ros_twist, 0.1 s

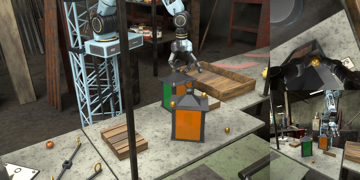R 590 76 976, 0 -1 -100, 75 66 0, 23, tips 0 -23 175, 30 109 170, 0 23 178, -30 102 174. Base. Camera 1318 -1059 1486, -63 65 -42, 74 67 -6

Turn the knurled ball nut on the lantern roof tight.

twist: {linear: {x: 0.002, y: 0.003, z: 0.001}, angular: {x: 0.02, y: 0.03, z: 1.95}}
gripper: {position: 0.022}
thumb: {thumb_x: 0.000, thumb_y: 0.010, thumb_z: 0.000}
index: {index_x: 0.000, index_y: 0.081, index_z: -0.064}
middle: {middle_x: 0.000, middle_y: -0.016, middle_z: 0.001}
ring: {ring_x: 0.000, ring_y: 0.116, ring_z: -0.086}
cmd_vel: {linear: {x: 0.000, y: 0.000}, angular: {z: 0.00}}
